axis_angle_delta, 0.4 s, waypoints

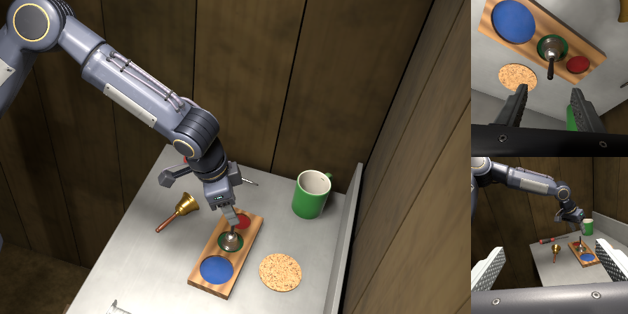R 340 -54 346, 27 96 -8, 96 -28 -7, 110. L 590 384 139, 34 13 -93, -41 91 -3, 52. Camera 714 -243 942, -14 69 -71, 95 29 9

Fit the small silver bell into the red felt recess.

right position: 0.0 0.0 0.0; rotation: 0.47 -0.78 0.41 0.1
left position: 0.2 0.0 -0.8; rotation: 0.40 0.43 -0.81 3.1
